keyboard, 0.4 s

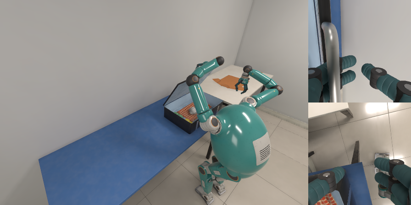R 863 759 1313, 0 100 0, 51 0 -86, 41, tips 0 -30 145, 12 28 146, -12 29 147. L 386 524 1288, -51 59 63, -38 -81 46, 7, tips 0 11 146, 12 -13 147, -12 -13 147. Base. Camera 1011, -1 56 83, 100 1 0

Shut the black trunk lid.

L> d48 f46 s57 k7 l6 x7 thumb 0 -13 -6 index 0 11 -4 middle 0 10 -4
